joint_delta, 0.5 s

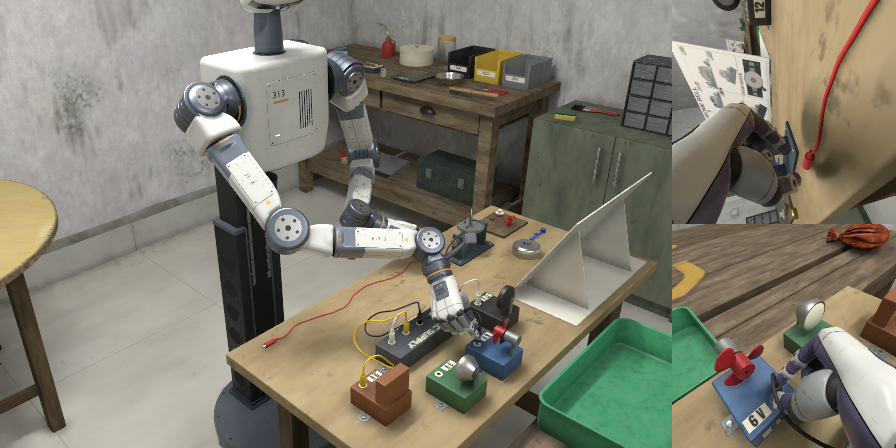R joints 44 -3 -63 56 -12 -72 135, 683 28 77, 51 32 -80, 51 -86 -2, 1, tips 13 35 125, 16 57 126, 6 45 63, -10 43 56, -22 42 51. L joints -15 30 -46 116 -53 -93 37, 315 284 35, 3 79 -61, -100 -1 -5, 12, tips 15 -28 124, 15 -65 126, 7 -44 74, -10 -40 66, -22 -39 59. Torso joints 832. Base. Camera 1298 -981 937, -64 62 -46, 70 72 -2

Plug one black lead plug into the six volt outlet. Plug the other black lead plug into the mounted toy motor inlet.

R504503489497509501507499t503519494i503482493m500500500r500500500l501500500 L500500500500500500500501t500500500i500500500m500500500r500500499l501500500 B500500500
